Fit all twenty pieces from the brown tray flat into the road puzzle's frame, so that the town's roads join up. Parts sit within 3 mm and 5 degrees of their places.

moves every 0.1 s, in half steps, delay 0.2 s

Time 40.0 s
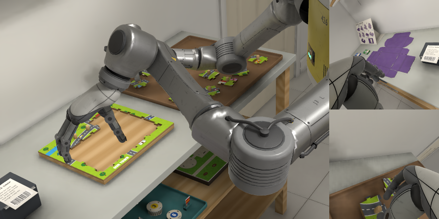C531 R454735693500600499515501599015t516529623i518573624m506547580r489544571e536706661 L446666489501600500594499535104t509510633i525388635m506387635r489387631e527641433

hold
hold
R501496497
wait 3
R503508498t501504500i500496500
R504518499t501506500i500494500e503500501
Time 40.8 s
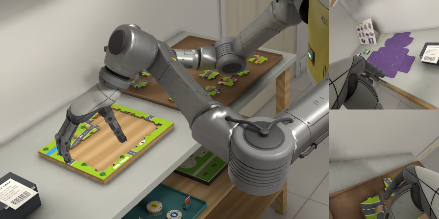C531 R454735692500600499515500599015t516529623i518573624m506547580r489544571e536706661 L446666489501600500594499535104t509510633i525388635m506387635r489387631e527641433

R504518499i500494500
R503512501t501506500i500494500
R502506499t501506500i501494500
Rt501506500i501494500
Rt501506500i501494499
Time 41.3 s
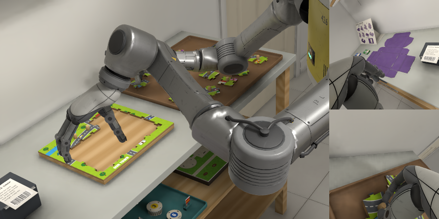C531 R454739692500600499515501599004t517536623i518566625m506547580r489544571e537707661 L446666489501600500594499535104t509510633i525388635m506387635r489387631e527641433

Rt500503499i500497498
Rt500503498i500496497m500500497r500500497
hold
R502486499500490500500m500500497r500500497
R503470498500478500500t500503499m500500497r500501497
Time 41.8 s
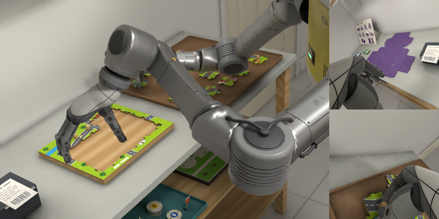C531 R454739692500600499515501599000t518539622i519563624m506547578r489544569e537707661 L446666489501600500594499535104t509510633i525388635m506387635r489387631e527641433

R502460496501466502500
R498460489501454502500
R492468478500450500500
R486476469500450500500e518492526
R484486463500448500500e517494525
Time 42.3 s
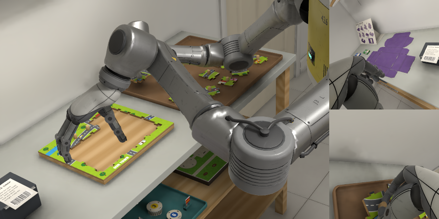C531 R454732691500600500490500600000t518539622i519563624m507547575r489545566e542706667 L446666489501600500594499535104t509510633i525388635m506387635r489387631e527641433

R484492460498448501500e518496522
R484496460498448501500
R483496461498448501500
R483496461498448501500
R484498460498448501500
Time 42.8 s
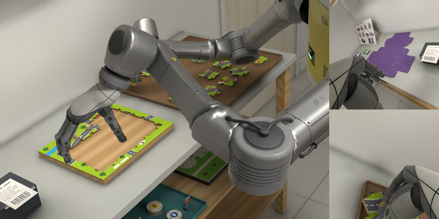C531 R448729680500600501440499580000t518539622i519563624m507547574r489545566e547705673 L446666489501600500594499535104t509510633i525388635m506387635r489387631e527641433

R483498458498448501500
R483496461499448503500
R483498461499448503500
R483498461498448501500e496478519
R482496459497450502500e491474518
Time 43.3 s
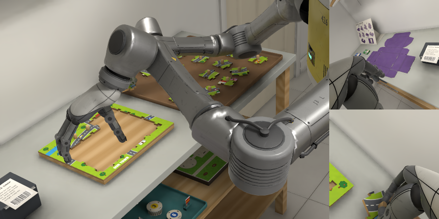C531 R443729669500600501409499542000t518539622i519563624m507547574r489545566e550702678 L446666489501600500594499535104t509510633i525388635m506387635r489387631e527641433

R482496459497450502500
R483498461498448501500
R483496461498448501500
R483496461498448501500
R483496461498448501500
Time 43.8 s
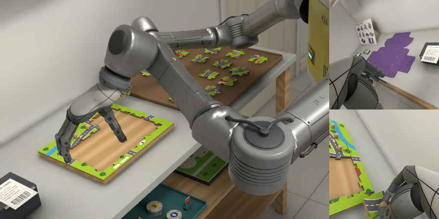C531 R438729659499600501400499494000t518539622i519563624m507547574r489545566e548696683 L446666489501600500594499535104t509510633i525388635m506387635r489387631e527641433

R483496461498448501500
R483496461498450501500
R482496459497450499500
R482496459497448499500
R482496459498448501500
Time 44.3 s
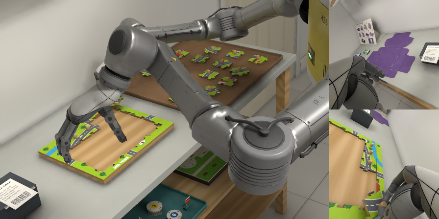C531 R433729648498600500415499448000t518539622i519563624m507547574r489545566e540688684 L446666489501600500594499535104t509510633i525388635m506387635r489387631e527641433

R483496461498448501500
R483496461499448498500
R482496459500450500500
R483498458500450500500
R484502460500450500500
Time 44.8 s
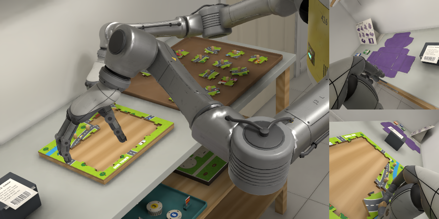C531 R428729637499600499450498413000t518539622i519563624m507547574r489545566e526681677 L446666489501600500594500535104t509510633i525388635m506387635r489387631e527641433

R485508464500454500500
R488516469500460500500
R495518482500474500500
R501516494500488500500
R504508499500496500500
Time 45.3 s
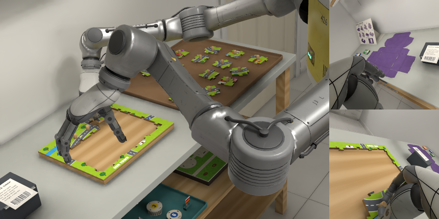C531 R423732627500600498490497401000t518539622i519563624m507547574r489545566e510675661 L446666489501600500594499535104t509510633i525388635m506387635r489387631e527641433

hold
hold
hold
R502500499504498499500
R501500497507494500500
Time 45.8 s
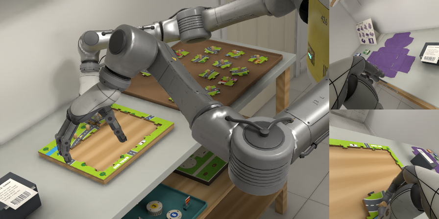C531 R423734627500600497493497400000t518539622i519563624m507547574r489545566e508675658 L446666489501600500594499535104t509510633i525388635m506387635r489387631e528640433

R501500497
R502502499503500501500
R504504499
R504506499
hold
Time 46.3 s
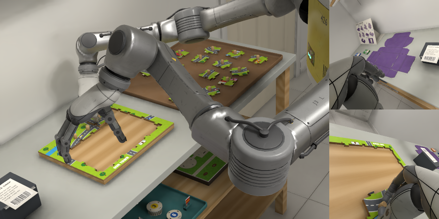C531 R422735627500600501495501400000t518539622i519563624m507547574r489545566e506674656 L446666489501600500594499535104t509510633i525388635m506387635r489387631e527641433

Rt499504499i500498500m500500499
hold
hold
R507498503501498494500
R509498503503496491500
hold
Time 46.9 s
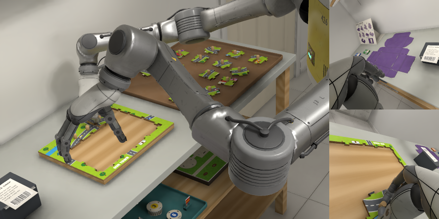C531 R422736627500600501495501400000t518539622i519563624m507547574r489545566e506674655 L446666489501600500594499535104t509510633i525388635m506387635r489387631e527641433

R504498499503500498500
R503498498
hold
hold
hold
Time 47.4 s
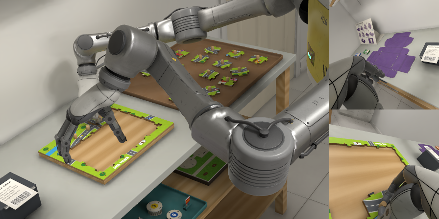C531 R423736628505600503497503400000t518539622i519563624m507547574r489545566e504672652 L446666489501600500594499535104t509510633i525388635m506387635r489387631e528641433

Rt500503499
Rt500503499
Rt500503498
R506496498t500503498
Rt499503499
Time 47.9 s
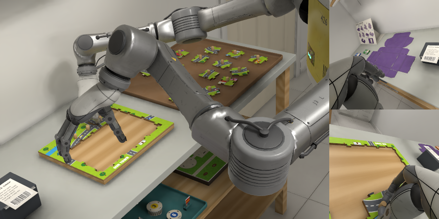C531 R423736628505600503497504400000t518539622i519564624m507547574r489545566e504672652 L446666489501600500594499535104t509510633i525388635m506387635r489387631e528641433

hold
Rt499503499
Rt499503499i501497498
R502498499496498498500t499503499
R501498497494496495500t499503499
